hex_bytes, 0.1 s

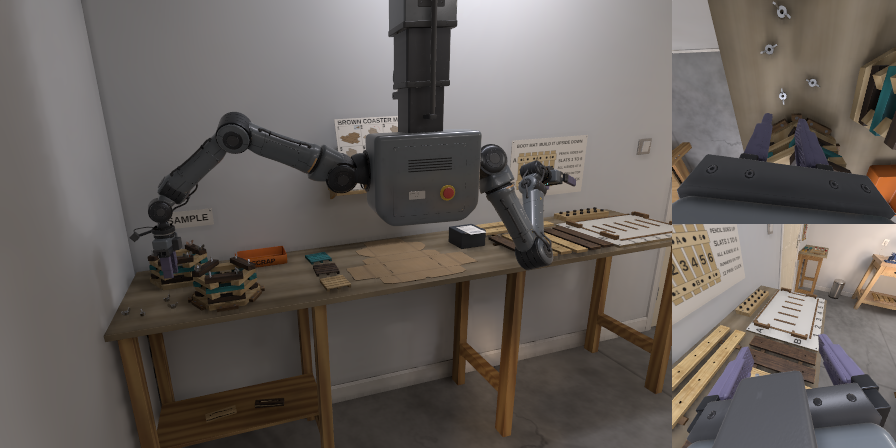R 898 344 1635, 79 36 49, 59 -25 -77, 94. L -563 493 1231, 0 100 0, -4 0 100, 34. Base. Camera 620, -1 28 96, 100 5 0

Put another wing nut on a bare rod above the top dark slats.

8008008008008008000008267F08D57FE80A6E1A48800800800
